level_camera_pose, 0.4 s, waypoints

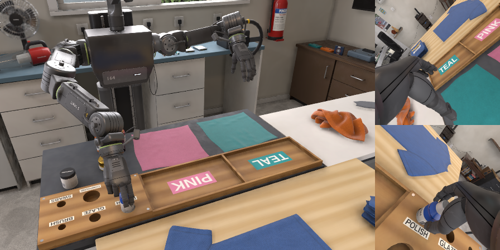R -172 546 579, 0 100 0, 38 0 -93, 42, tips 13 12 104, 20 67 105, 5 67 105, -9 35 49, -18 34 45. L 195 372 1046, 0 100 0, -37 0 93, 81, tips 13 10 103, 18 -89 104, 3 -90 105, -11 -90 102, -24 -88 86. Base. Camera 618, 0 49 87, 100 1 0
R457636395500600500538500407042t500500500i500500500m500500500r500500500l500500500 L549593512500600500463500593081t500500500i500500500m500500500r500500500l500500500 B500500500

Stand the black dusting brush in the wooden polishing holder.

R457635395500600500538500407043t499499500i500501500m500501500r500499505l501499503
